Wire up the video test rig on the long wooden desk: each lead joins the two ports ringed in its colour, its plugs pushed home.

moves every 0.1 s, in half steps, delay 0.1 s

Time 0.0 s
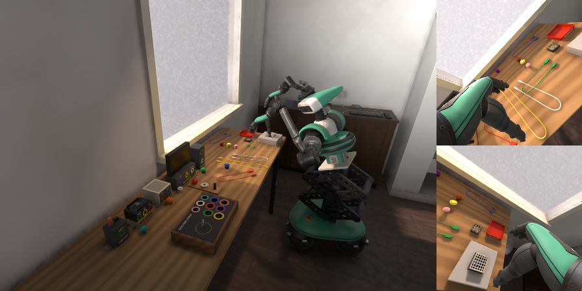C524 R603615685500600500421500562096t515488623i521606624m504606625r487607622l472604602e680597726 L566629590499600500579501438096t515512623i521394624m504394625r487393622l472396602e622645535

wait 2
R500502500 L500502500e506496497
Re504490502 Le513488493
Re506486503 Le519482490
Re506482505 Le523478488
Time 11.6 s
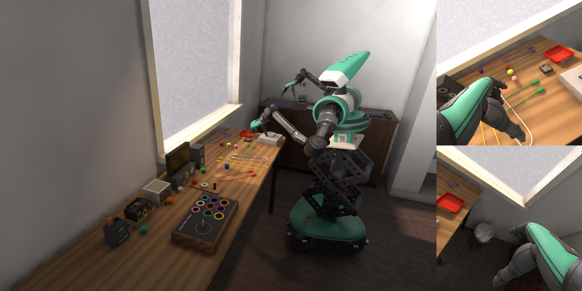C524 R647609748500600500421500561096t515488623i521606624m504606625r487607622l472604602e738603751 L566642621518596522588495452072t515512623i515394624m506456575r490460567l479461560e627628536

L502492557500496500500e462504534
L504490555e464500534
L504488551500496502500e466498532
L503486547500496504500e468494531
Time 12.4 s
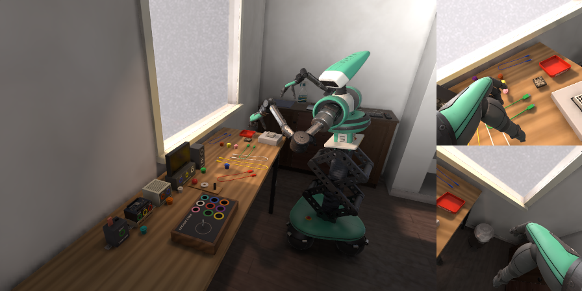C524 R647609748500600500421500561096t515488623i521606624m504606625r487607622l472604602e738603751 L567637643515597521590496457072t515512623i515394624m506456575r490460567l479461560e611626551

L500486522497494506500e482486516
L498488518e484488514
L498490514500496504500e489488509
L499494510500498504500e491490507
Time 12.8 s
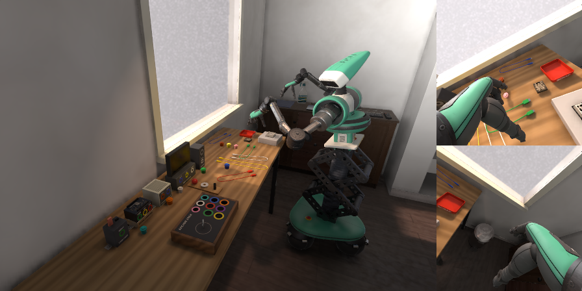C524 R647609748500600500421500561096t515488623i521606624m504606625r487607622l472604602e738603751 L566635648511597520592498460072t515512623i515394624m506456575r490460567l479461560e607624554

L499494508500498504500e493492505
hold
L500496502
hold
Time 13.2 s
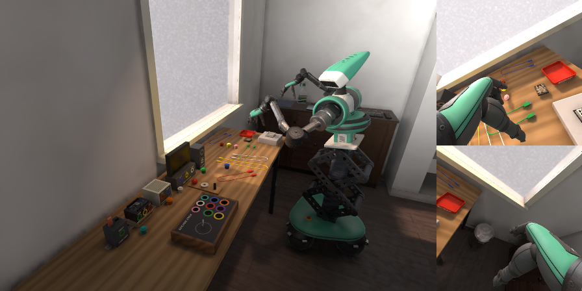C524 R647609748500600500421500561096t515488623i521606624m504606625r487607622l472604602e738603751 L566634649508598520592500462072t515512623i515394624m506456575r490460567l479461560e606623555

R500500498
hold
Lt500499500i500501500
R500500500502494502500 L502508500t500494502i500506502
R500500500504486502500 L502522500t500489501i500511501
R500500500506474505500 L502542498t500486500i500515498
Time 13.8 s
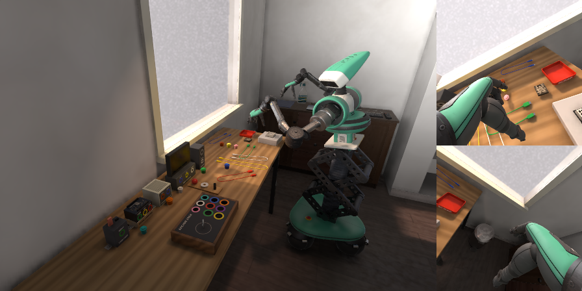C524 R646609748499600501419499559096t515488623i521606624m504606625r487607622l472604602e739603751 L566635649508598520592500462066t515509624i515398625m506456575r490460567l479461560e607623555

R498500498509462507500 L502562498498500500500t500489498i500512496
R498500498511454509500 L502576498t500491493i500510489
R498500500513452510500 L500580500t500494492i500505492
R498502500515450512500 L500580500i500503492
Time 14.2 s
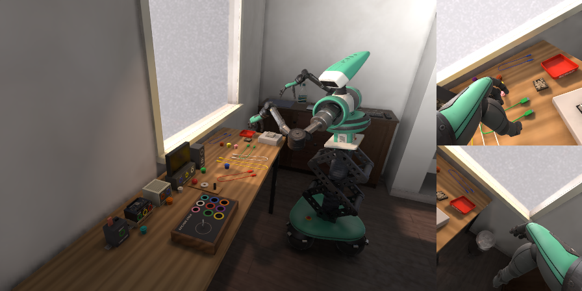C524 R646609748493599507406491532096t515488623i521606624m504606625r487607622l472604602e746605750 L566649649508598519592500462041t515493620i516417618m506456575r490460567l479461560e610626551

R498502498515450514500 L502578500t500495492i500502495
R498500498516452516500 L502562498t500495498i500504499m500500499r500500499
R500500498518452516500 L502542498t499499498i499501499
R500502498518452518500e540494488 L502522500t500498499i500503499
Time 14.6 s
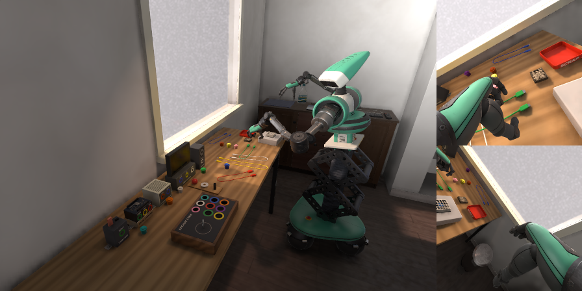C524 R645609748478597515402479495096t515488623i521606624m504606625r487607622l472604602e755605748 L566664649508598518592500462034t516487613i516420612m506456574r490460566l479461560e613629550

R500502500520454520500 Lt500492498i501507497m500500498r500499498l500499498
R500502500520458522500 L500500500t500501499i500498500m500501500r500500499l500500499
R500504500519458524500 Lt500502498m500500501r500500501l500500501
R500506500521460529500 Li499495501r500500501
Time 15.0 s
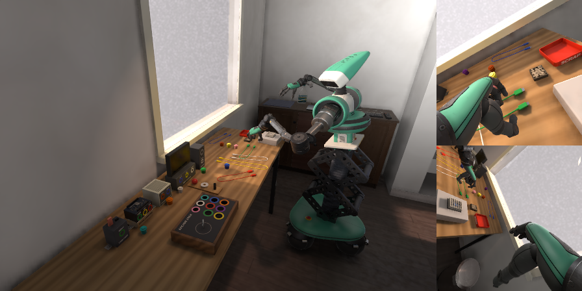C524 R644609748461590518412469463096t515488623i521606624m504606625r487607622l472604602e761604746 L566666649508598519592500462028t515483612i516424610m506456573r490460565l479461558e613629550

R500504500523462531500 Ll500500501
R500504500523464533500
R500506500522466535500
R500506500524470539500
